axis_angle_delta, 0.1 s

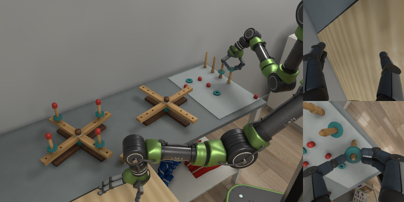R 351 -561 114, 2 -1 -100, -99 -14 -2, 31, tips 0 -24 129, 12 23 131, -12 25 131. L 673 471 135, 49 21 -85, -78 -33 -53, 126, tips 0 75 145, 12 -74 147, -12 -74 147. Base. Camera 398 1017 1033, 22 -76 -62, -96 -29 1

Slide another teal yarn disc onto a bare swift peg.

right position: 0.0 0.1 -3.6; rotation: -0.94 -0.18 0.29 0.1; gripper: 1.6; thumb: 0.0 1.7 -1.0; index: 0.0 -1.3 -0.6; middle: 0.0 -1.4 -0.6
left position: 0.0 0.0 0.0; rotation: -0.91 -0.40 0.05 0.1
base: 0.0 0.0 0.0
